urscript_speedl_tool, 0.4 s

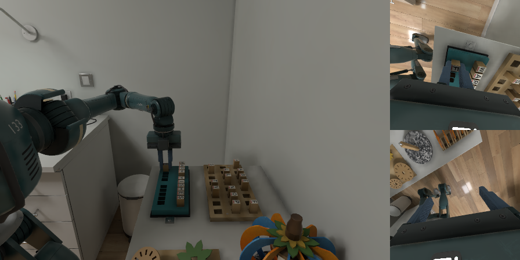R -208 142 -50, 0 100 0, -22 0 -97, 110. L -97 401 685, 1 100 -2, 100 -1 3, 19. Base. Camera 432, 0 36 93, 100 -1 0

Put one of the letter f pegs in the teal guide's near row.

speedl(in_tool([0.000, 0.000, 0.000, 0.00, 0.00, 0.00]), a=5) # right
rq_move(0) # right
speedl(in_tool([0.000, 0.003, -0.002, -0.01, 0.00, 0.00]), a=5) # left
rq_move(188) # left
set_base([0.000, 0.000, 0.000])
